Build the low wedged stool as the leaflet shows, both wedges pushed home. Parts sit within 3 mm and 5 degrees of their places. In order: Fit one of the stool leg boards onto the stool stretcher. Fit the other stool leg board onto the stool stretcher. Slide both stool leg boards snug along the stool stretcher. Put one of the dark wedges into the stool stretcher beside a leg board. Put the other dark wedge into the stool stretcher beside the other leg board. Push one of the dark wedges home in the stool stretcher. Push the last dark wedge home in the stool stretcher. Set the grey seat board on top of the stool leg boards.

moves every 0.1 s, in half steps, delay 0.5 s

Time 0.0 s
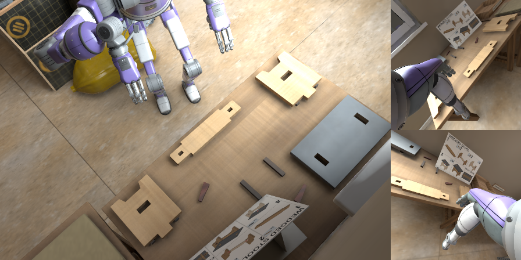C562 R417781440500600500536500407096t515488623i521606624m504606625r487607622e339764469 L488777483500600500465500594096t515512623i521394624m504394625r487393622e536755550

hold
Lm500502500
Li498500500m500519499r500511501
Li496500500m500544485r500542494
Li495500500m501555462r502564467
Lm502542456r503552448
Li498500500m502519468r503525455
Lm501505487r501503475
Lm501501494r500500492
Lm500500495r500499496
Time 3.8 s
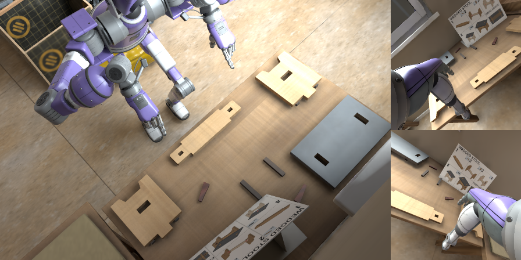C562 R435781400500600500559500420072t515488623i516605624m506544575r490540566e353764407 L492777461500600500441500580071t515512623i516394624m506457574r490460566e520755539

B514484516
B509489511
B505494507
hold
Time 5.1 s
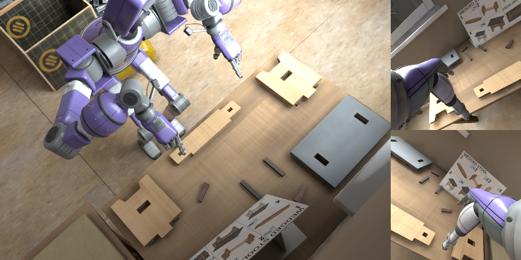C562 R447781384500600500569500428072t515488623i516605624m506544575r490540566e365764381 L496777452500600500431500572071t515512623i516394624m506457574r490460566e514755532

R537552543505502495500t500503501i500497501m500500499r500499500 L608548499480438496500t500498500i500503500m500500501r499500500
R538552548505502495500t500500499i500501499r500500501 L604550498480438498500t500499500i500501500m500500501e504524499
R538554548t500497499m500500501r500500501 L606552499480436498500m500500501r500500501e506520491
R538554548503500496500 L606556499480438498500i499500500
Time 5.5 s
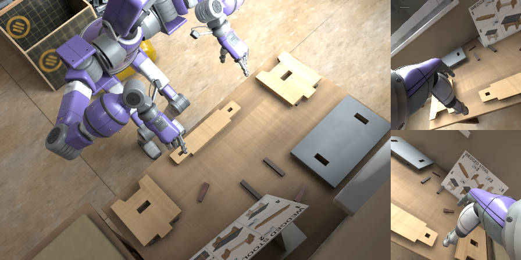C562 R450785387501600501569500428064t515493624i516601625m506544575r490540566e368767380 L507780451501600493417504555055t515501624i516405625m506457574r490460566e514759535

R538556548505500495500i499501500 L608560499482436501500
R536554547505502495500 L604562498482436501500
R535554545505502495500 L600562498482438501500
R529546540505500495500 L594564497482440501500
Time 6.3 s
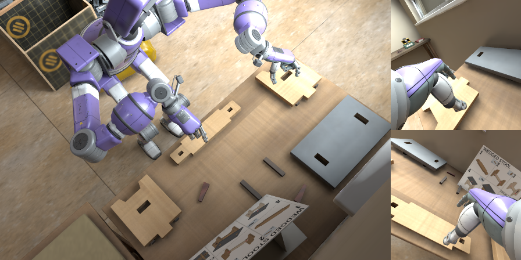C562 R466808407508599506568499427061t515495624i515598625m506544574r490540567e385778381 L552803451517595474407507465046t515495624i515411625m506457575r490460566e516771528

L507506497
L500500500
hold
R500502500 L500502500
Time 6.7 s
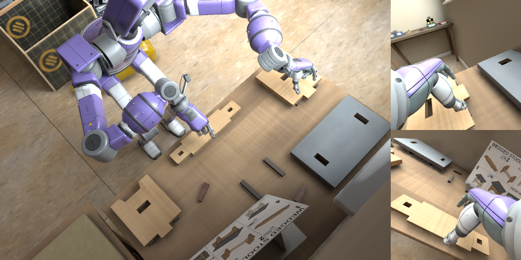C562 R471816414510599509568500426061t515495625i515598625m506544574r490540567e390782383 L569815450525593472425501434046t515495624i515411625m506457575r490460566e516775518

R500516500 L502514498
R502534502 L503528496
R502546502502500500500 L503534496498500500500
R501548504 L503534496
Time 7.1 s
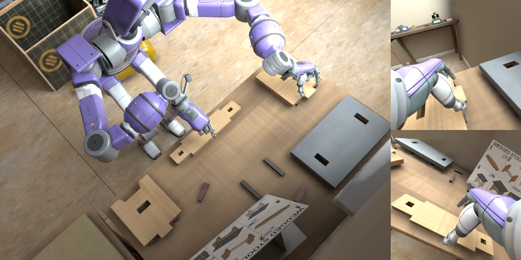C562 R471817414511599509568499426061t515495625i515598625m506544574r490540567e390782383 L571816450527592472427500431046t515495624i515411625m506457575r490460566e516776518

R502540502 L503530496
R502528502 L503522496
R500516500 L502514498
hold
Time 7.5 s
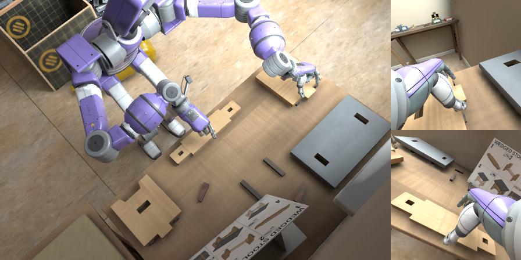C562 R472821415510599509568500426061t515495625i515598625m506544574r490540567e389785383 L571820449527592472427500431046t515495624i515411625m506457575r490460566e516778517

hold
hold
Rt500505500i500495500 Lt499496500i500505500
hold
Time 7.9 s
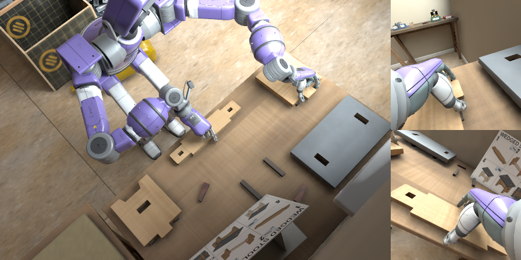C562 R472829415510599510568500426061t515495625i515598625m506544574r490540567e389789384 L572825449527592471427500431046t515495624i515411625m506457575r490460566e516780517

Ri500496500 Lt499496500i500505500
Rt499504500i500496500 Lt500496500i500505500
Rt499504500i500495500 Li500505500
Rt500504500 Lt500496500i500505500
Rt500504500i500496500 Lt500496500i501505500
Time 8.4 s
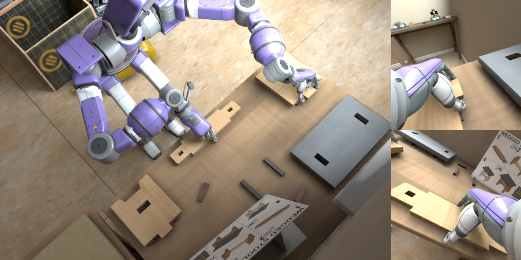C562 R472829415510599510568500426055t515499625i515594626m506544574r490540567e389789384 L572826449527592471427500431041t515492624i515415625m506457575r490460566e516780517

Rt500504500i501500500 Li501505500
Rt500503500i500496500r500500499 Lt500496500i500505500
Rt501510500i501488500m500500497r500500497 Lt500496500i499500500
Rt501518499i501480499 Li500504499m500500499r500500499
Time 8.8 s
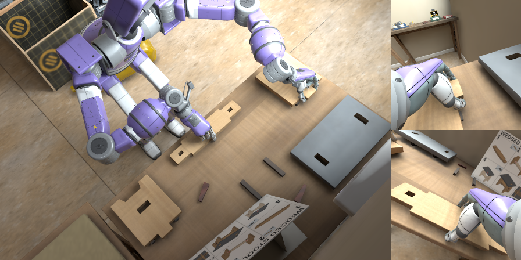C562 R472829415510599510568500426049t515503625i515589625m506544574r490540567e389789384 L572826449527592471427500431036t515489624i515420625m506457575r490460566e516780517

Rt501520499i501479499m500500497r500500497 Lt500488499i501512498m500500497r500500497
Rt501522498i501478498m500500497r500500497 Lt501482497i502520496
Rm500500497r500500497 Lt501480496i502520496m500500497r500500497
Rm500500497r500500497 Lt502479496i503521496m500500497r500500497
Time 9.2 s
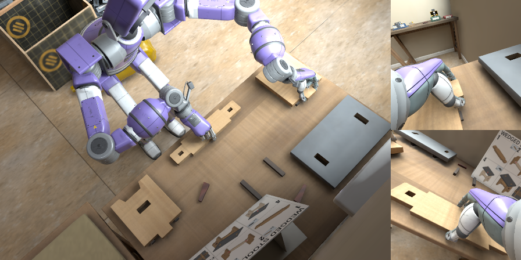C562 R472829415510599510568500426046t515505624i515588625m506544574r490540565e389789384 L572826449527592471427500431031t515486625i515424626m506457575r490460566e516780517

Ri502478498m500500497r500501497 Lt501479496i503521495m500500497r500500497
R500488500 L497486504m500500497r500500497
R500468500m500500497r500501497 L493464507496500497500m500500497r500500497
R500450500 L490438512493500495500e503472529
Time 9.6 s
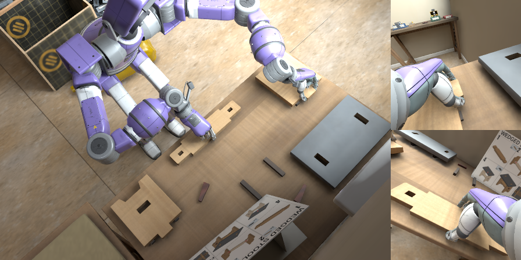C562 R472829415510599510568500426045t515506624i515587625m506544569r490540561e389789384 L572826449527592471427500431028t515484624i515425625m506457572r490460563e516780517

R498442498m500500497r500501498 L484420520491500492500m500500497r500499497e504466535
R494442487 L482408521491502492500e501466537
R489450470 L480408521491502492500m500500497e500470535
R485462457m500501499r500501499 L480406523491504492500m500499498r500499499e499470538
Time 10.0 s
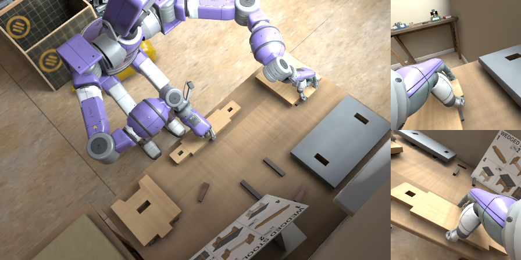C562 R472828415510599510568500426045t515506624i515587625m506544567r490541559e389789384 L571824449527592471427500431028t515484624i515425625m506456568r490459560e516780517

R481478448500498500500e457488488 L477406526493508493500e495470540
R479486445 L473402528493512495500e494468542
R480486443 L467400527495516495500
R479490445 L459416515498528498500
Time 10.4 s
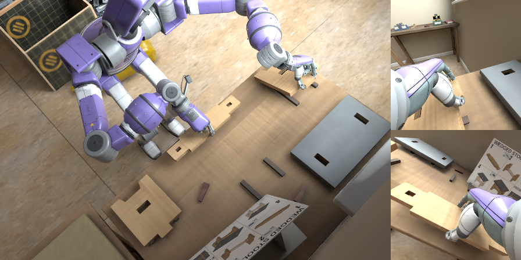C562 R471815412510599510568500426045t515506624i515587625m506544563r490542556e388781383 L568804453533587464427500432028t515484624i515425625m506456565r490459557e516772526

R482492452 L450440495506542503500
R488492465 L443456479511552506500
R495496485 L442468473513554504500
L439476469511554504500t504479496m500499499r500499499
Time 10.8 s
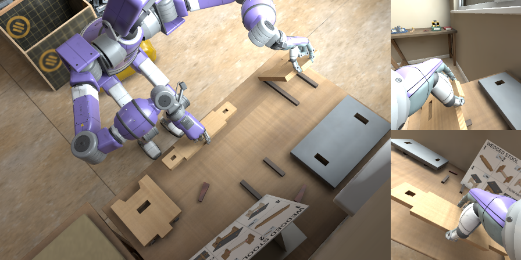C562 R467812402510599510568500427045t515506624i515587625m506545563r490543556e381779381 L563787458534584458423500437029t514484624i515425625m506455563r490458556e516768532

L431484463512554502500e498488502
L426492460510554500500e498490498
L424496458508554499500e499492492
L423500456508554499500
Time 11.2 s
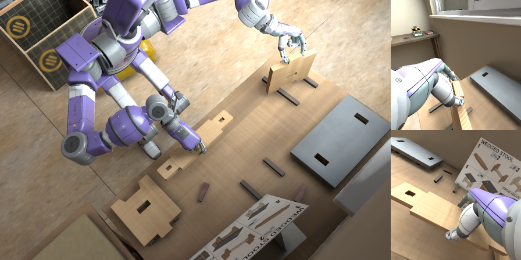C562 R464810393510599510568500427045t515506624i515587625m506545563r490543556e373778380 L550775455516587454405501468029t514484624i515425625m506455563r490458556e514763539

L421500455508556499500
L417504454508556499500
L419502455507554497500
L425500456507552497500
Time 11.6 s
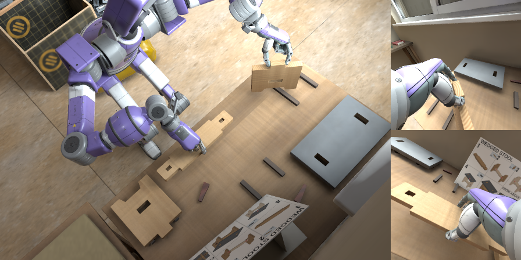C562 R464811394510599510568500427045t515506624i515587625m506545563r490543556e373779380 L534773447498591458400502508029t515484624i515425625m506454562r490457555e514762538

L432502459506548499500e502496468
L445502466504542501500e501496474
L466502476502530500500e500496480
L482502487500518500500e501502486
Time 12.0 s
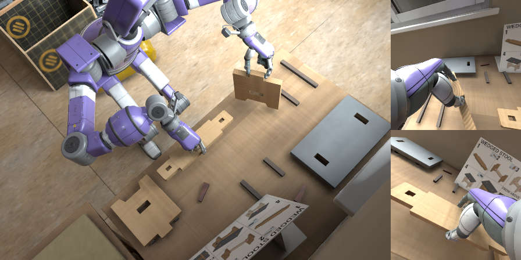C562 R464810394510599510568500427045t515506624i515587625m506545563r490543556e373779380 L516774437485593468412502547029t516485625i515425625m506454562r490457555e515762533

L493500495500508500500e501504496
hold
hold
hold
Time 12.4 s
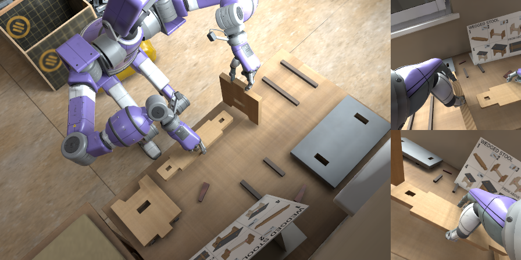C562 R464810394510599510568500427045t515506624i515587625m506545563r490543556e373779380 L505775430477594477429500571029t516485625i515425625m506454562r490457555e515761527

hold
R505500505 L493506495
R510500510 L484516487498502498500
R512500512 L482520485t500479496
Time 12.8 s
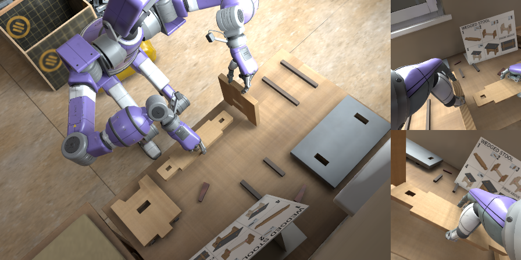C562 R464810394510599510568500427045t515506624i515587625m506545563r490543556e373779380 L504775430476594478432500573029t516485625i515425625m506454562r490457555e515761526

R512498512498500500500 L486518489
R512498510 L491516494
R510498510 L498512500
L500506502
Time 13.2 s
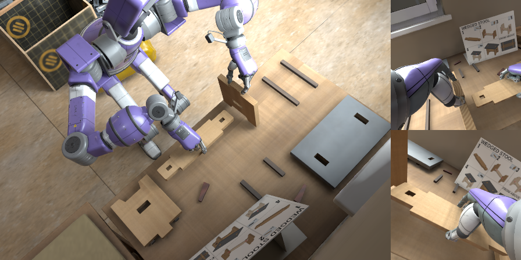C562 R465810394510599510568500427045t515506624i515587625m506545563r490543556e373779380 L503776429476594477432500573029t516485625i515425625m506454562r490457555e515762526

L500504502
hold
hold
R505498505
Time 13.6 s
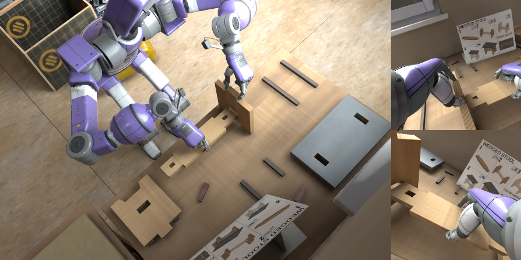C562 R468810397510599509568500427045t515506624i515587625m506545563r490543556e378779380 L500780427477594477433501574029t515484624i515425625m506454562r490457555e516763524

R508498510500502502500 L500504502500502500500
R510498510 L502504502498502502500
R510498510 L505504507497500504500
R508498510 L507504507497500504500
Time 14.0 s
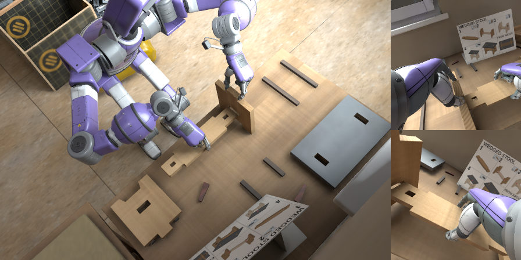C562 R468810397510599509568500427045t515506624i515587625m506545563r490543556e378779380 L500780427477594477433501574029t515484624i515425625m506454562r490457555e516764524

R508498510 L507502507497500504500
R512500510 L507502507497500504500
R512500510 L507502507497500504500
R507498507
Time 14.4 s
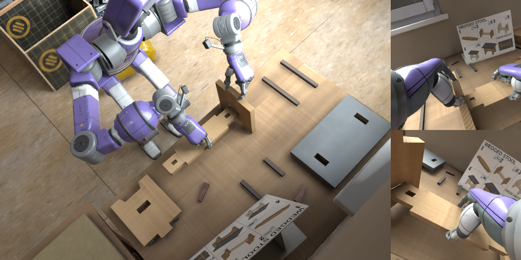C562 R470810399510599509568500426045t515506624i515587625m506545563r490543556e380779381 L501780427476594476433502574029t515484624i515425625m506454562r490457555e516764525

Rt500522498 L502502502
hold
hold
R509498508 L500502502
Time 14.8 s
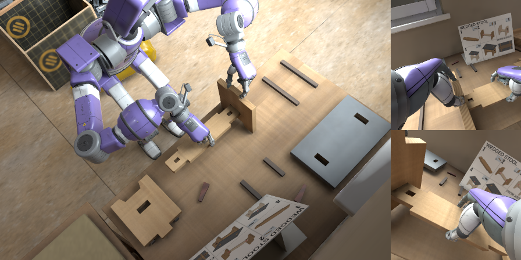C562 R472810401510599509568500426045t515506624i515587625m506545563r490543556e383779381 L502780428473593474433501574029t515484624i515425625m506454562r490457555e516765527

R516498515 L501502504498500502500
R519498518 L503502505
R521498518 L503502505498500502500
R521498518 L504502503
R521498520 L503502505498500502500
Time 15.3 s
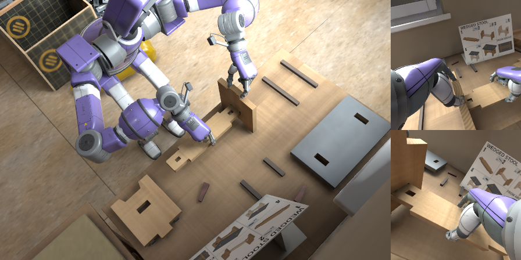C562 R472810401510599509568500426045t515506624i515587625m506545563r490543556e385779382 L503780429472592473433501574029t515484624i515425625m506454562r490457555e516766528

R521498520 L503502505
R521498520 L504502503500500502500
R519498518 L502502502500500502500
R516500515
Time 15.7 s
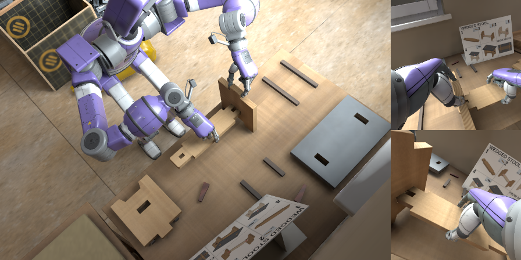C562 R477810405510599509568500426045t514506624i515587625m506545563r490543556e391778383 L503780430471592472433502574029t515484624i515425625m506454562r490457555e516766530

R507502507503500496500 L496500497500500498500
R496506497505500493500 L488498490503500496500
R490512490510500490500 L477498480507500493500
R486516487512500488500 L472498475510500490500e498478455
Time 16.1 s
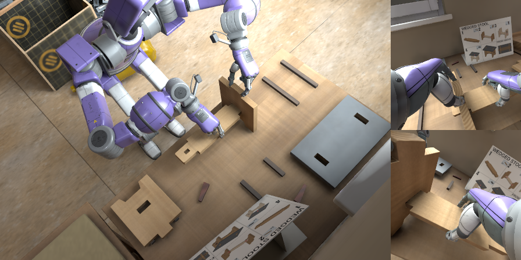C562 R481810409510599509568500426045t514506624i515587625m506545563r490543556e397778385 L504780430470591471433501574029t515484624i515425625m506454562r490457555e516767531

R484520487515500484500 L467500470511500486500e497472451
R484520487515500484500 L467502470511500486500t502479496
R486522487513500484500 L468504472510500488500
R490520490511500486500 L472504475508500489500
